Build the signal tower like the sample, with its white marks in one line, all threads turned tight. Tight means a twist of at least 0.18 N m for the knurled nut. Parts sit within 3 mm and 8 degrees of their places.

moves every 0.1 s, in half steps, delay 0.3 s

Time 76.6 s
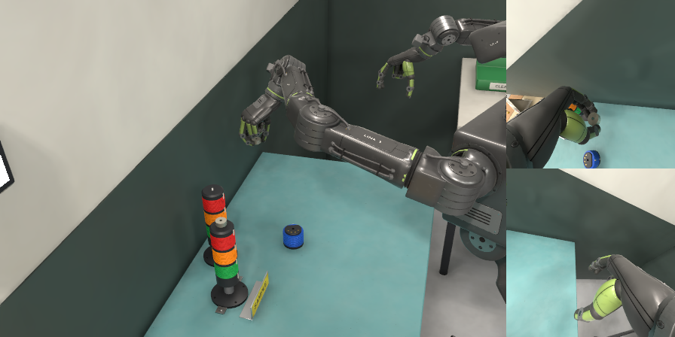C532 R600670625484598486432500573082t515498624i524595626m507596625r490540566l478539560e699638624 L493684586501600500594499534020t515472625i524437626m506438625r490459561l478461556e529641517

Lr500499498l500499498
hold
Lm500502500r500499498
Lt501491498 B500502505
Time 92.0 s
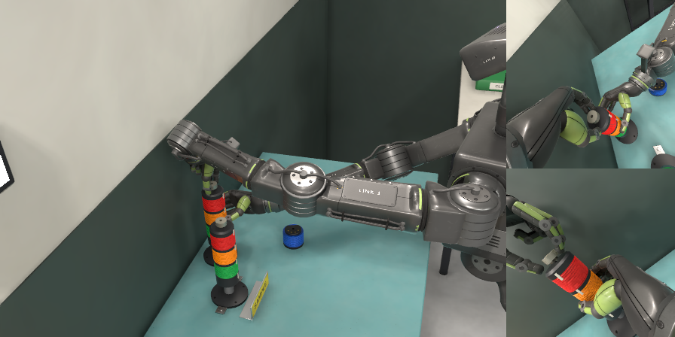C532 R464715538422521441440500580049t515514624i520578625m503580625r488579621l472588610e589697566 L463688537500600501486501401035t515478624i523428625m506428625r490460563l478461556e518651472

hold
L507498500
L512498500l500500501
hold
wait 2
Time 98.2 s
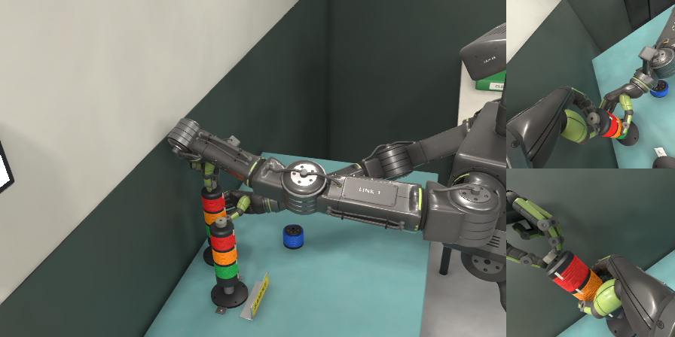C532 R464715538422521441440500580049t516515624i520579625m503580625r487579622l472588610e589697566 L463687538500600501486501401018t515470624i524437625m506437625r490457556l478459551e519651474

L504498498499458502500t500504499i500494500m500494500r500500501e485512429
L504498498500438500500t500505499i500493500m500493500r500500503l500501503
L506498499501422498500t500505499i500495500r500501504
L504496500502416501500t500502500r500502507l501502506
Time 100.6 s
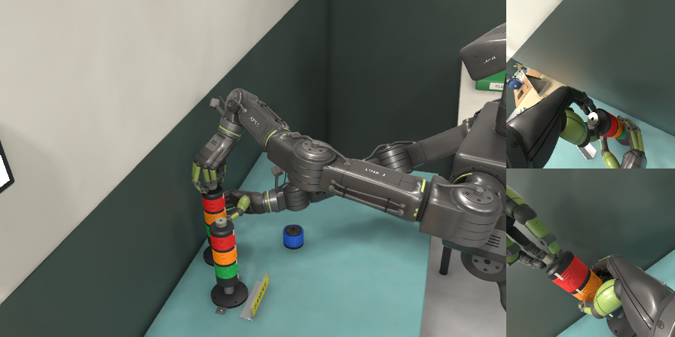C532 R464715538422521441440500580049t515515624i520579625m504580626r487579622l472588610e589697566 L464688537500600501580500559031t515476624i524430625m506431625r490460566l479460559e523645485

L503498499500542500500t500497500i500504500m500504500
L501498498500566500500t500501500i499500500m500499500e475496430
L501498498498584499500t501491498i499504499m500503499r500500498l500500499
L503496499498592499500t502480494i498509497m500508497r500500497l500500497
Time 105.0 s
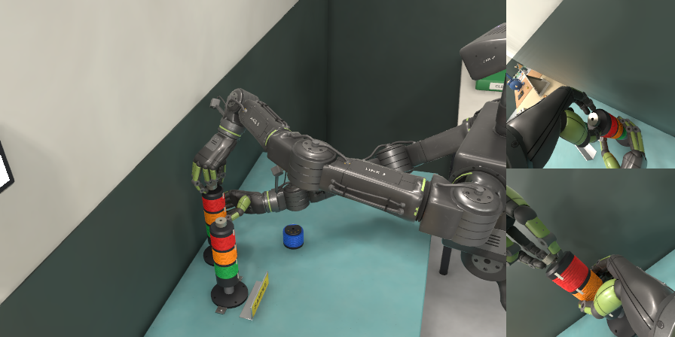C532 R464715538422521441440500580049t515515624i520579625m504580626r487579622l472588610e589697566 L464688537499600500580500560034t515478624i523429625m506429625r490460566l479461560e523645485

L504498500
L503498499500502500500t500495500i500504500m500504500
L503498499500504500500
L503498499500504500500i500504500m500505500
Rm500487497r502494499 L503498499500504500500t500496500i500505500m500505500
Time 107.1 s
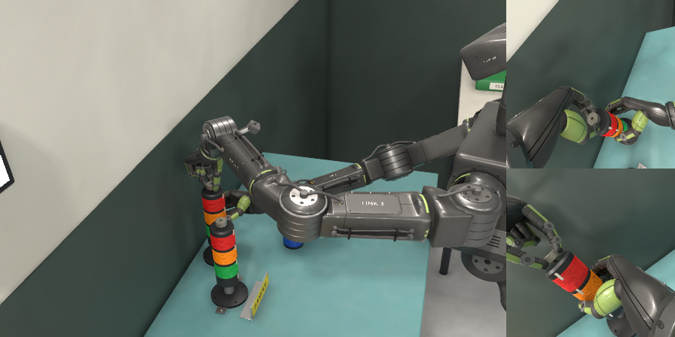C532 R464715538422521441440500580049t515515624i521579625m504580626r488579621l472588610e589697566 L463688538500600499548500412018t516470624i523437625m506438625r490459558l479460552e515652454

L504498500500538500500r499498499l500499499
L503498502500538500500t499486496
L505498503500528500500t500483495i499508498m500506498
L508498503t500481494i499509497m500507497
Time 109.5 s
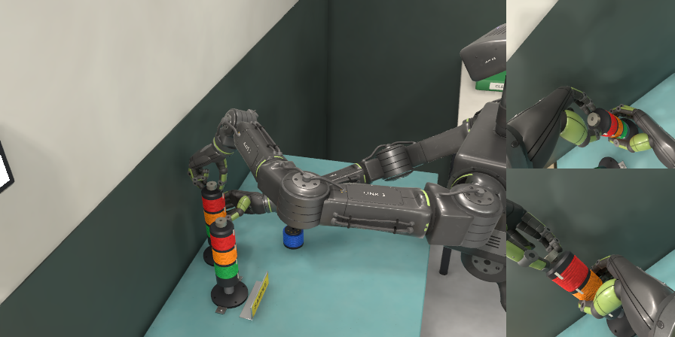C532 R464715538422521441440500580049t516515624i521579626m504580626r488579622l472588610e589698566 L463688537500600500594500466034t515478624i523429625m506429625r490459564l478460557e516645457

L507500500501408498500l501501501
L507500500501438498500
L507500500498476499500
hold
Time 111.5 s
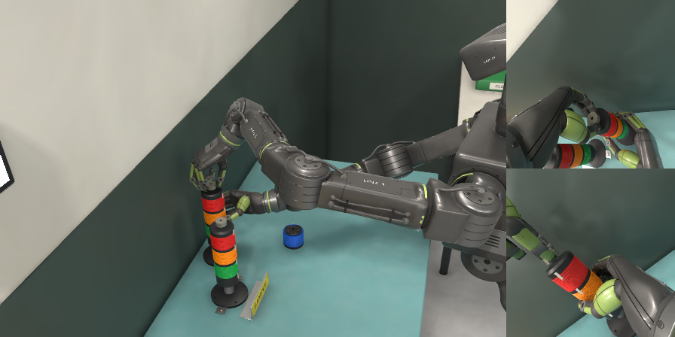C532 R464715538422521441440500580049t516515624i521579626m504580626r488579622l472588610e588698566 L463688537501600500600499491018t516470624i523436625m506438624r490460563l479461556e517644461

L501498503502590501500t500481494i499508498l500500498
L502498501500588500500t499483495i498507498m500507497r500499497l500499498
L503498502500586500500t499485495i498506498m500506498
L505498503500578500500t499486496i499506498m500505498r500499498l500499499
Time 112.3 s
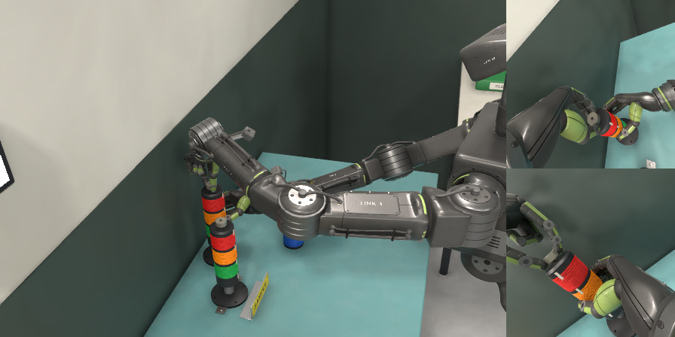C532 R464715538422521441440500580049t516515624i521579626m504580626r488579622l472588610e589698566 L463688538500600500524500403018t516470624i523437625m506438625r490459557l478459552e516653458

L504498500499532502500
L506498501500518500500
hold
Lt498484495i498507498m500507497
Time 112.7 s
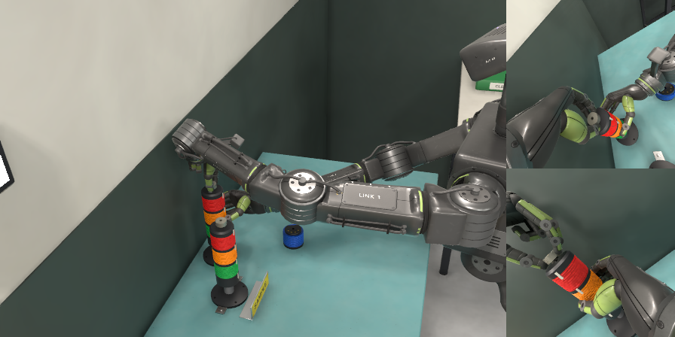C532 R464715538422521441440500580049t516515624i521579626m504580626r488579622l472588610e589698566 L463688538500600500493500400018t516471624i524437625m506438625r490457556l478458551e517652470

Lt498483495i498508498
hold
hold
L506496501499498502500t499489497i499505498m500504498
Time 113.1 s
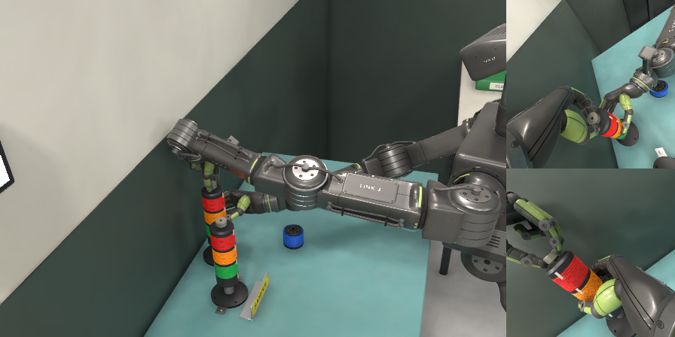C532 R464715538422521441440500580049t516515624i521579626m504580626r488579622l472588610e589698566 L463688538501600501485501401018t516470624i524437625m506438625r490457556l478458551e519650477

L504498500499492502500t500498500i500501500m500501500
L504498498499478502500t500502500i500498500m500498500
L504498498500462500500t501503500i500496500m500496500e483508428
L504498498500442500500t500505500i500493500m500492500r500501501l500501501
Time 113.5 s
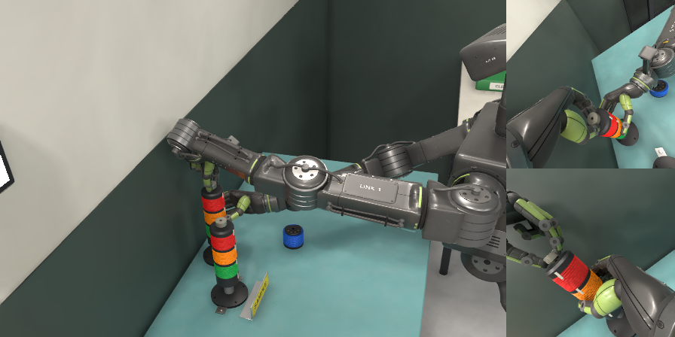C532 R464715538422521441440500580049t516515624i521579626m504580626r488579622l472588610e589698566 L463688538500600500486500401018t515471624i523437625m506438625r490457556l478458551e519650476

L506496499502426501500t500505499m500492500r500501502
L507498500502418501500t500504500r500502506l501502505
L506496501502414501500t500501500r500501504l501501504
L506496501500412500500m501499500r500503504
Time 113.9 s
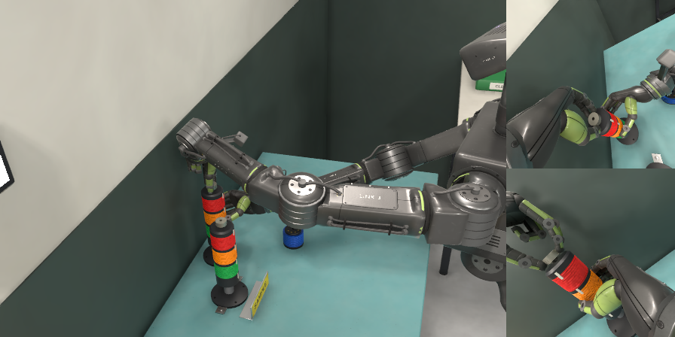C532 R464715538422521441440500580049t516515624i521579626m504580626r488579622l472588610e589697566 L463688538500600499513499401026t515475624i523433625m506434625r490457556l478459551e516651462

L504498500501410498500r500501505l501501503
L503498502503408499500e506470532
Rt501540487m501486497r500493499 L503496499502404501500l500501503
L503494499500402500500
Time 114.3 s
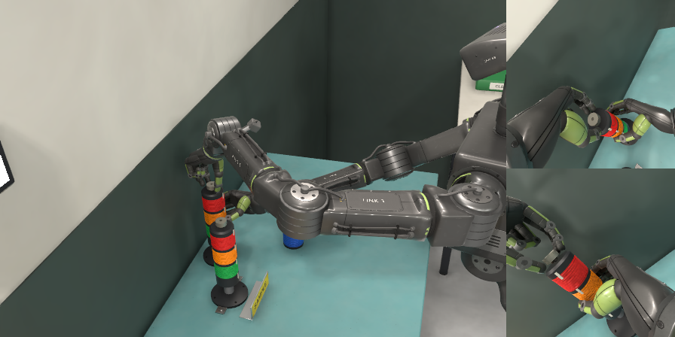C532 R464715538422521441440500580049t516515624i521579626m504580626r488579622l472588610e589697566 L463688537500600499569500428034t515478624i524429625m506429625r490459561l479460555e516648453

L504496500500404500500r500500501
L504498500500404500500l500499501
L504500500500406500500e532500609
L507498500500418500500
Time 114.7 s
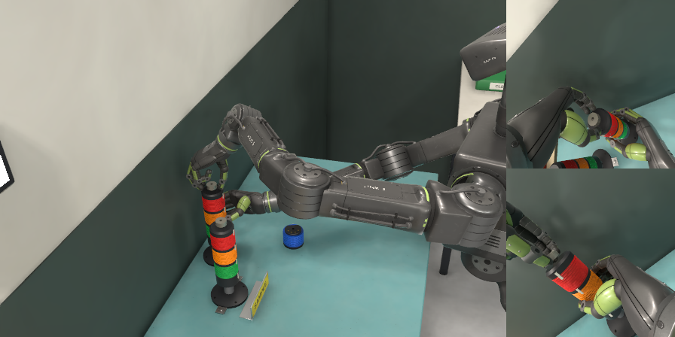C532 R464715538422521441440500580049t515515624i521579626m504580626r488579622l472588610e589698566 L463688537500600500600500490034t515478624i524429625m507428625r490460565l479462559e517643463

L509496501500454500500
hold
L502500497500498500500
hold
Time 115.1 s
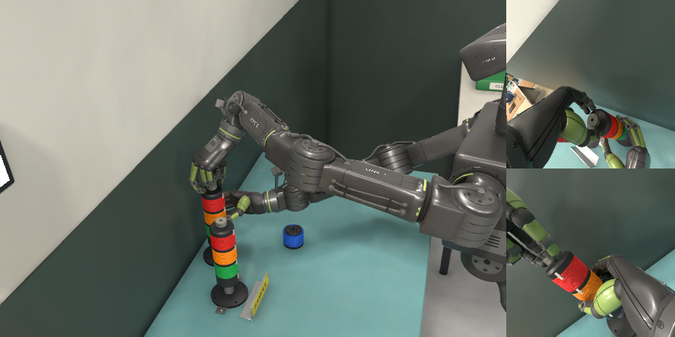C532 R464715538422521441440500580049t515515624i521579626m504580626r488579622l472588610e589698566 L463688537500600500584500555034t515478624i524429625m507428625r490460566l478461559e523642483

L504498500
hold
Lt500495500i500504500m500507500
L504496500500504500500m500509500
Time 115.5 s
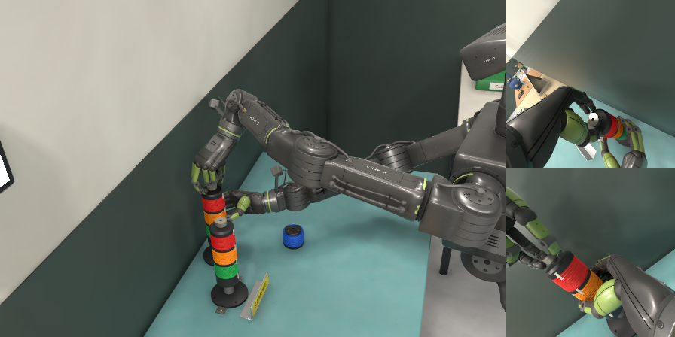C532 R464715538422521441440500580049t515515624i521579626m504580626r488579622l472588610e589698566 L463688537500600500580500560034t515478624i524429625m507428625r490460566l478461560e524643485

Li500504500m500504500
L503496499500504500500t500496500i500504500m500504500
L503498499500510500500t500496500i500504500
L503498499500526500500t500499500i501500500m499500500
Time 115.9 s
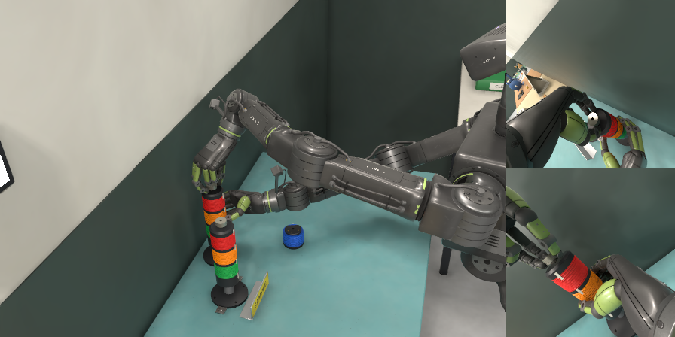C532 R464715538422521441440500580049t515515624i521579626m504580626r488579622l472588610e589698566 L464688537500600500581500559026t515474624i524432625m507434625r490460566l478461560e524643485

L503498499500546500500t501489497i499504499m499504498r500500498l500500499
L501498498500570500500t501479493i499508497m499509496r500500497l501500497
L500496500500586500500t502474490i498512496m500511495e478498414
L500496500500594500500r500500497
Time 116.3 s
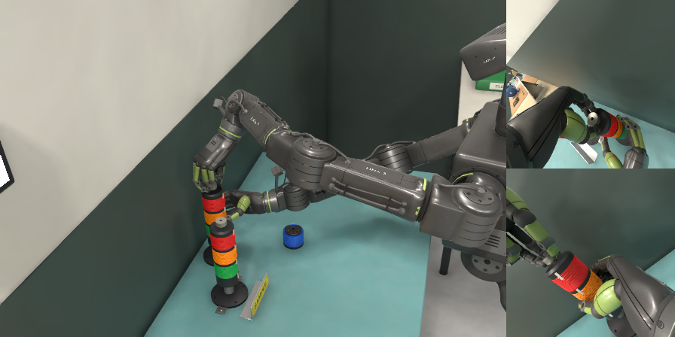C532 R464715538422521441440500580049t515515624i521579626m504580626r488579622l472588610e588698566 L464688537500600500586500550021t516472625i524435625m506436625r490460566l478461560e522642481

L502496501500596500500t501474490i498512496m500512495r500500497l501500498
L502496501500596500500t500475491l500500498
L503496502500594500500t500476492i498511497r500500497l500500498
L502496504500592500500t499478492i498510497m500511496r500500497l500500498e497526475
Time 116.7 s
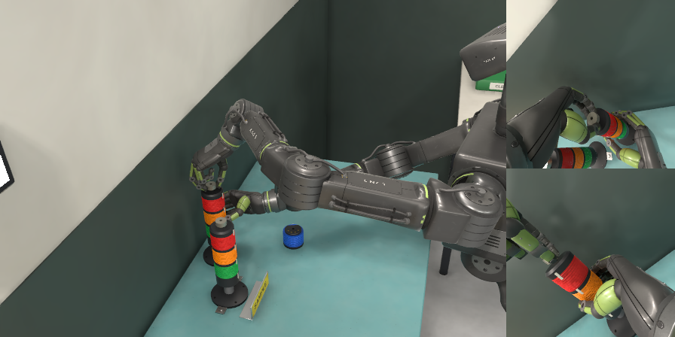C532 R464715538422521441440500580049t515515624i521579626m504580626r488579622l472588610e588697566 L463688537501600500600499493017t517469624i524437625m506437624r491460563l479461557e517642464

L501496503502590501500t499479493m500510497l500499498
Rt503540487 L502496501503586499500t499481494i499508498m500508497r499499498l500499498
L503498502501584498500t498484495i499507498m500507497l500499498
L503498502500570500500t498485495i499506498r500499498
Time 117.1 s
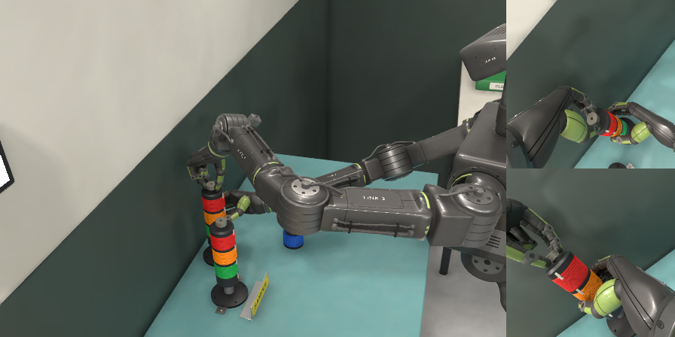C532 R464715538422521441440500580049t515515624i521579626m504580626r488579622l472588610e589698566 L463688538500600499571499430017t517470624i523437625m506438624r491460560l479460554e516648453

L505498503500552500500t498486496m500506498r500499499l500499499
L505498503500540500500t498487496i499505499l500499499
L503498502500536500500t498485495i499506498r500498499
L503498502500536500500m500507497
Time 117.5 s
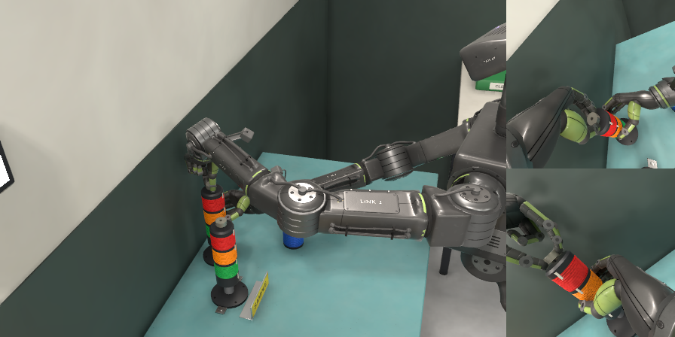C532 R464715538422521441440500580049t516515624i521579626m504580626r488579622l472588610e589697566 L463688538500600500520500402018t516470624i524437625m506437625r490459557l479459552e516652459

L506498501498528499500
L509498501498514499500t498484495
Lt498483494i499507498m500508497r499499500
Lt499481494
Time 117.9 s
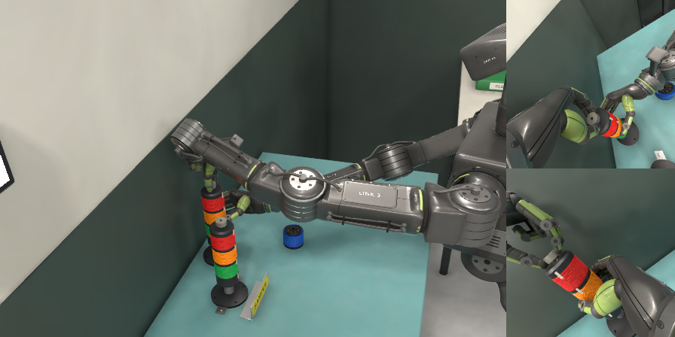C532 R464715538422521441440500580049t516515624i521579626m504581626r488579622l472588610e589697566 L463688538500600501491501400018t516470624i524437625m506437625r490458556l478458551e518651472

hold
hold
hold
L509498501500498500500t499491497i499504499m500504498
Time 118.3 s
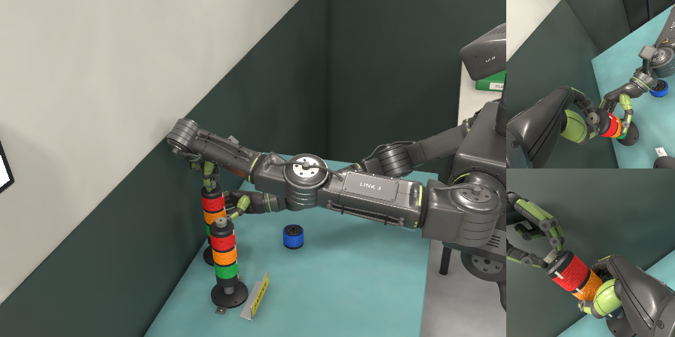C532 R464715538422521441440500580049t516515624i521579626m504581626r488579622l472588610e589697566 L463688538500600500485500401018t516470624i524437625m506437625r490457556l478458551e520649477

L507498500499492502500t500501500i500501500m500501500
L506498499499478502500t500502500i500498500m500498500
L504498498500464500500t500503500i500495500m500496500e485510437
L506498499500446500500t500505500i500492500m500492500r500501502l500501501
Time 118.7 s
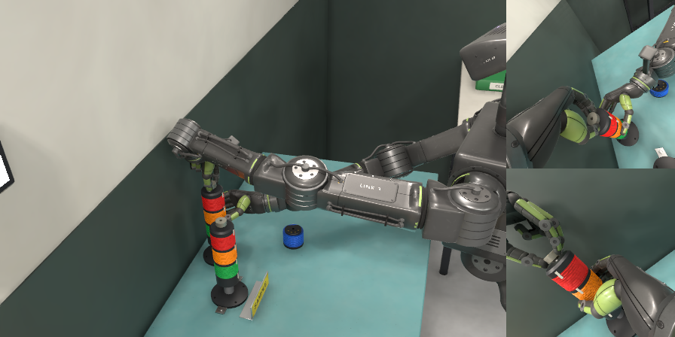C532 R464715538422521441440500580049t516515624i521579626m504580626r488579622l472588610e589697566 L463688538500600500486500401019t515471624i524437625m507437625r490457556l478458551e519650476

L507496500500428500500t499505500i500494500r500502506l500501503
L506496501500418500500r500501504l500501503
L504498500502414501500t500501500r501503504l501502505
L504498500502412501500r500502504l500500503e503466488
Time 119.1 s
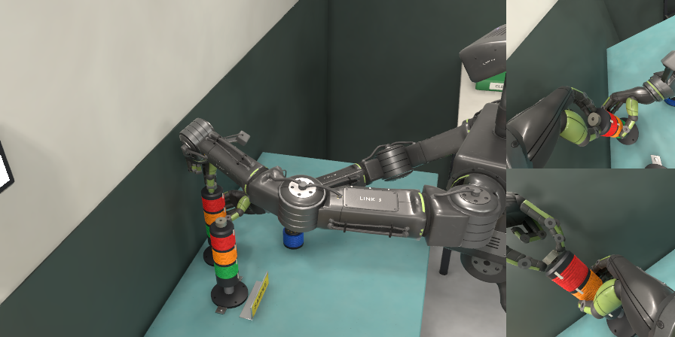C532 R464715538422521441440500580049t516515624i521579626m504580626r488579622l472588610e589698567 L463688538500600499519499402030t516476624i524431625m507432625r490457557l478459552e516652462

L504496500503410499500r500501505l500500503
L504496500503408499500l500500502
L504498500500404500500
L504496500500404500500l501500501
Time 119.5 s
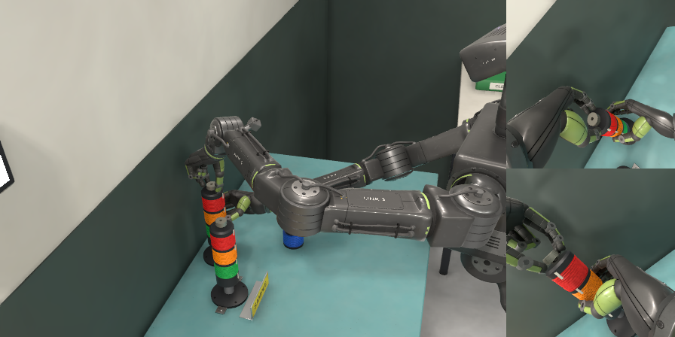C532 R464715538422521441440500580049t516515624i521579626m504580626r488579622l472588610e589698566 L463688537500600499574500433034t515478624i524429625m507429625r490460563l478460556e516647453

L504496500500404500500l501500501e515484587
L503498499500404500500
L504496500500404500500
L507500500500416500500l500501501
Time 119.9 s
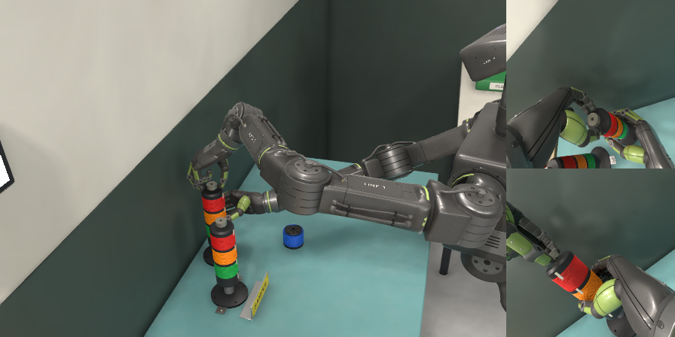C532 R464715538422521441440500580049t516515624i521579626m504580626r488579622l472588610e589698566 L463688537500600500600500497034t515478624i524429625m507429625r490460566l478460558e517642462

L509500501500450500500
hold
hold
L504498498
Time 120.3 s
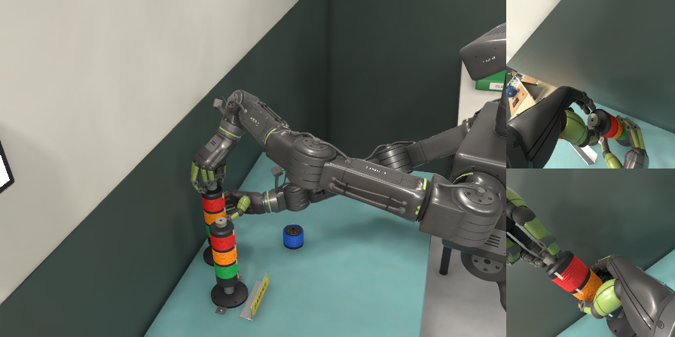C532 R464715538422521441440500580049t516515624i521579626m504580626r488579622l472588610e589698566 L463688537500600500582500557034t515478624i524429625m507429625r490460566l479461559e523642482

Rt501540488i499478495
Lt500499500m500501500
Lt500496500i500509500m500505500
L503496499498502499500
L503496499498504499500t500496500i500504500m500505500
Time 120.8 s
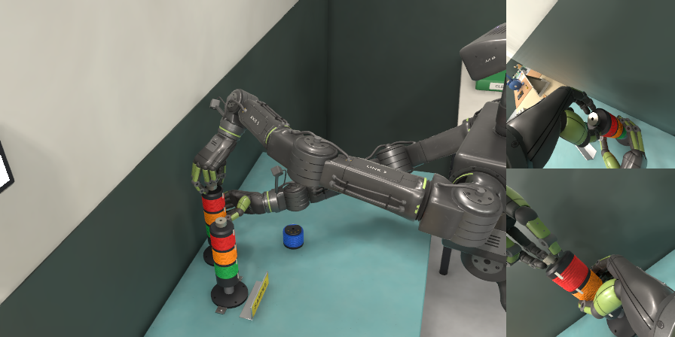C532 R464715538422521441440500580049t515515624i521579626m504580626r488579622l472588610e589698566 L464688537500600500580500559034t515478624i524429625m507429625r490460566l478461560e524643485

L503498499500504500500t500496500i499503500m500505500
L503498499502516501500
L503498499500532500500t500496499i499501500m500501499
L503496499500556500500t501485496i499506498m499505498r500500498l501499498e480490438
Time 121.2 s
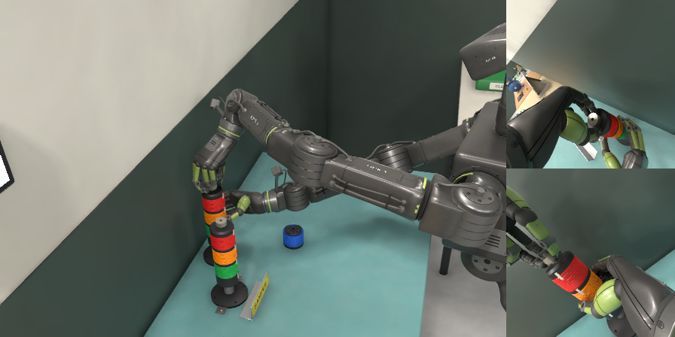C532 R464715538422521441440500580049t515515624i521579626m504580626r488579622l472588610e589697566 L463688537500600500582500558024t515474624i524436625m507434625r490460566l478461560e524643485

L502496501500578500500t502475491i499511496m499509495r500500497
L503496499500590500500t502475491i499512496m499511496l501499497
L501496498500596500500t501474491i498514496m500512496r500500497
L502496501501596498500r500500497l500500498e489514427
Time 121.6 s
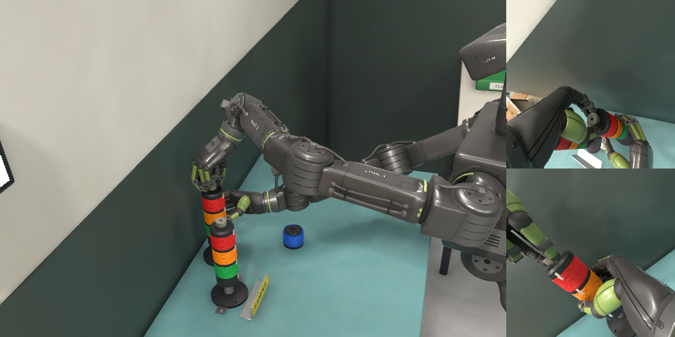C532 R464715538422521441440500580049t515515624i521579625m504580626r488579622l472588610e589697566 L463688537500600500596500529019t516471624i523437625m506437624r490460565l479461559e521641476

L502496501501596498500t500475491i498513496m500511496l500500498
L501498503502594501500t500478492i498511496m500509496r500500497l500500498
L501498503502590501500t499482494i498509497m500507497l500499498
L502498501500588500500t499486496i498506498m500505498r500499497l500499498
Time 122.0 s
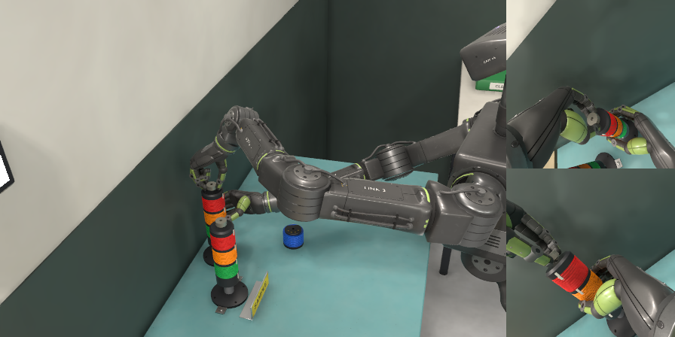C532 R464715538422521441440500580049t515515624i521579625m504580626r488579622l472588610e589697566 L463688537501600499592499460017t516470624i524438625m506438625r490460562l479460556e517643458

L503498502501586498500t499488496i499506498m500504498r500499497l500499498
L503498502501580498500t499488497l500499498
L503498502501562498500r500499498l500499498
L503498502500546500500t499486496
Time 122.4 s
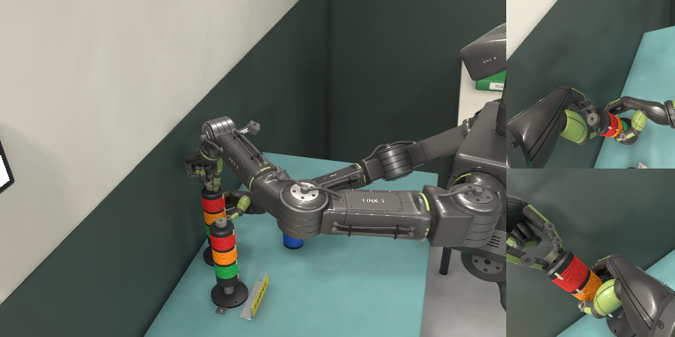C532 R464715538422521441440500580049t515515624i521579625m504580626r488579622l472588610e589697566 L463688538500600499547499412018t516471624i523437625m506438625r490459559l478459553e516649453

L503498502500538500500t499484495i499507498m499505498r500499499
L503496502500536500500r500498499
L504496500500534500500t499484495i499508498m500506498
L506498501499522502500t499484495m500506498
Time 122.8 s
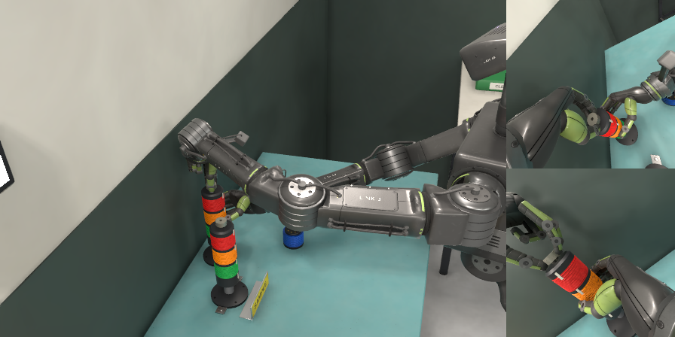C532 R464715538422521441440500580049t515515624i521579625m504580626r488579622l472588610e589697566 L463688538501600500502500400018t516471624i524438625m506438624r490458556l478458551e517652466

L507498500499508502500
Li498508497
hold
Lt498485496
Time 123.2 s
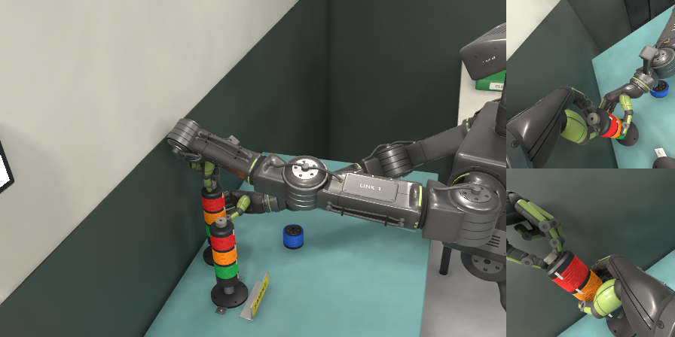C532 R464715538422521441440500580049t515515624i521579625m504580626r488579622l472588610e589697566 L463688538500600500485500401018t516471624i524438625m506438625r490457556l478458551e519650476

hold
Lt499488497i499506498m500504498
L504498500500498500500t500496499i500502500m500501500
L504498500500492500500t500501500i500499500m500499500
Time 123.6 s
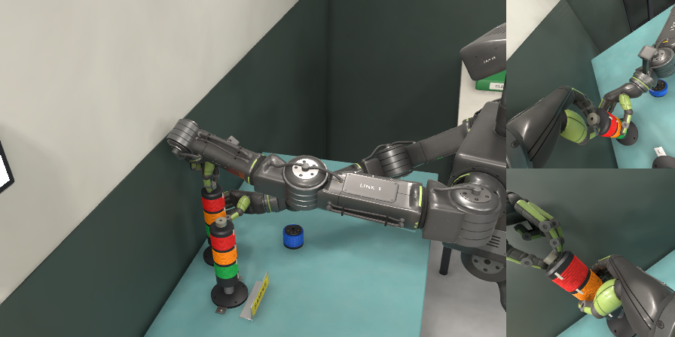C532 R464715538422521441440500580049t515515624i521579625m504580626r488579622l472588610e589697566 L463688538501600500485500401018t516471624i523438625m506438625r490457556l478458551e519650476

L504496500499478502500t500503500i500497500m500497500
L504498498499462502500t500504500i500495500m500495500e483508421
L505498496499442502500t500505499i500492500m500492500r500502504l500502504
L506498499500424500500t500504500l500501503
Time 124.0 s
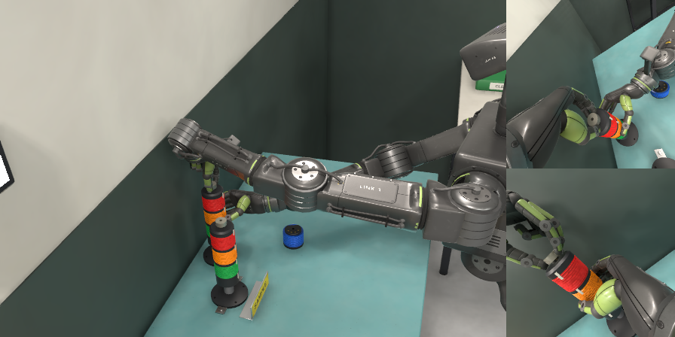C532 R464715538422521441440500580049t515515624i521579625m504580626r488579622l472588610e589697566 L463688538501600500490500401021t516473624i524437625m506437625r490457556l478458551e519650475

L504496500502416501500t499502500r500502507l501502506
Rt503540487m500487497r501493499 L504496500502414501500i500499500l501500503
L506498501502412501500t500499500l500500503
L504498500502410501500t500499500r500500502l500500502e505468510
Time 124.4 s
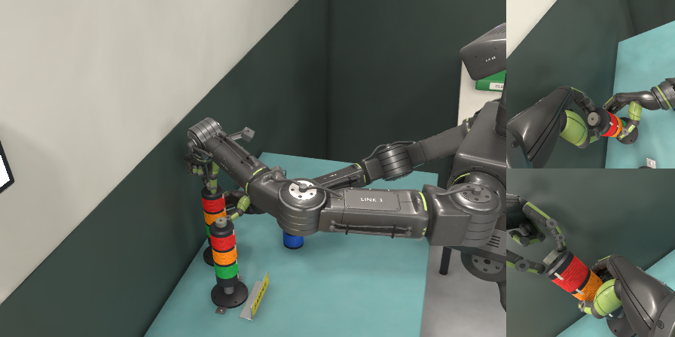C532 R464715538422521441440500580049t515515624i521578625m504580626r488579622l472588610e589697566 L463688538500600499536499407034t516478624i524429625m506429625r490459559l478460554e516650457

L503496502500408500500r500500502
L503496499501406498500
L504496500502404501500r500500502l500500501
L504496500500402500500r500501501e518486584
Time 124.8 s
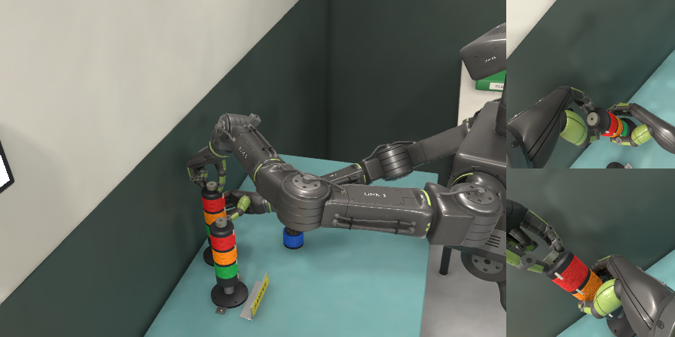C532 R464715538422521441440500580049t515515624i521578625m504580625r488579622l472588610e589697566 L463688537500600499590500456034t515478624i524429625m506429625r490459564l478460558e517643456

L504498500500404500500
L504496500500406500500l501501501
L507498500498418499500
L509500501498454499500
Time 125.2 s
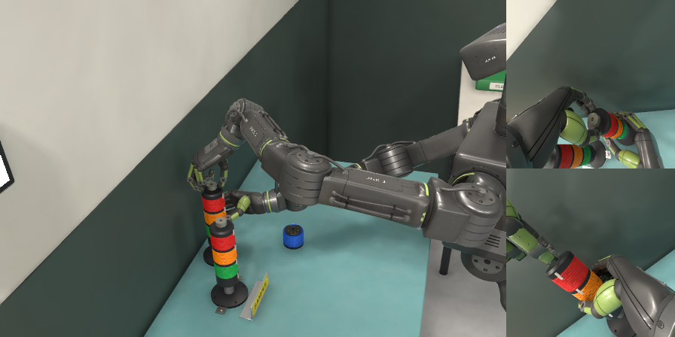C532 R464715538422521441440500580049t515515624i521578625m504580625r488579622l472588610e589698566 L463688537500600500597500526034t515478624i524429625m506429625r490460566l478460559e520640472

L507500500500486500500
hold
hold
hold
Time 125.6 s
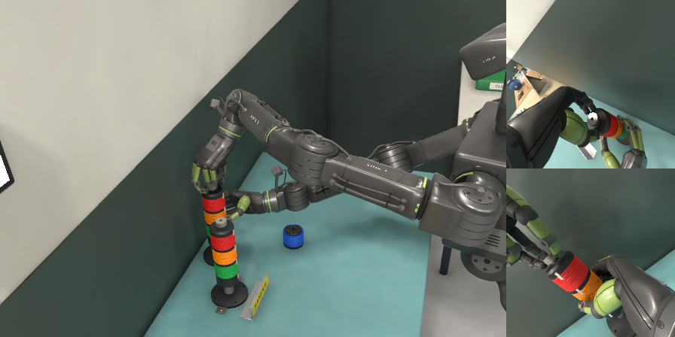C532 R464715538422521441440500580049t515515624i521578625m504580625r488579622l472588610e589698566 L464688537500600500580500560034t515478624i524429625m506429625r490460566l479461560e524642485

L503498502500502500500t500498500i500501500m500501500
L502498501500504500500t500495500i500504500m500504500
L503498499500504500500
L503496499500508500500t500496500i500504500m500504500
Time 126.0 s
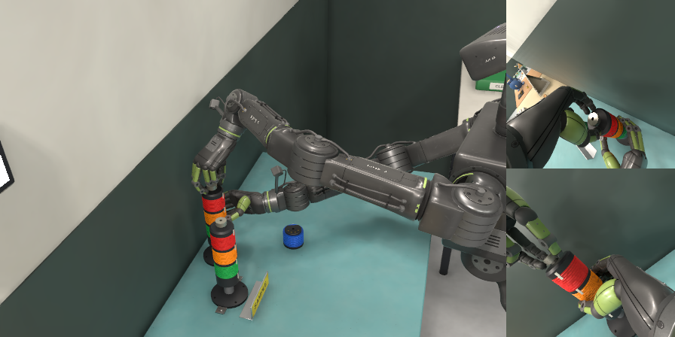C532 R464715538422521441440500580049t515515624i521578625m504580625r488579622l472588610e589698566 L464688537500600500580500560034t515478624i524429625m506429625r490460566l479461560e524642485

L504496500500522500500t500496500i500504500m500504500
L503496499500540500500t500501500i500504500m500504500e486488451
L501496498500566500500i500504500m500504500
L501498498500586500500t500493498i500502499m500501499l500500499
